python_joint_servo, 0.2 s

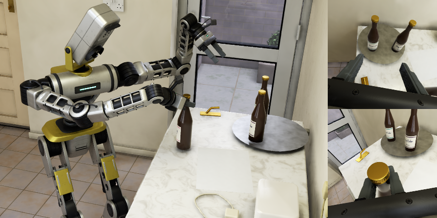R joints 88 -19 -58 47 -75 62 -42, 448 297 1104, -15 88 -45, 99 17 0, 24. L joints 149 96 -84 110 -109 113 27, 299 553 1210, 65 39 -66, 51 -86 0, 76. Torso joints 347. Camera 1825 -700 1922, -75 48 -45, 52 85 3
right.servo_j([1.533, -0.326, -1.009, 0.816, -1.313, 1.083, -0.738])
right.gripper.move(0.024)
left.servo_j([2.604, 1.682, -1.472, 1.922, -1.897, 1.980, 0.472])
left.gripper.move(0.076)
torso.move(0.347)

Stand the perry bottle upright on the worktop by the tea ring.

right.servo_j([1.518, -0.318, -1.014, 0.830, -1.312, 1.081, -0.742])
right.gripper.move(0.000)
left.servo_j([2.604, 1.684, -1.472, 1.923, -1.896, 1.981, 0.472])
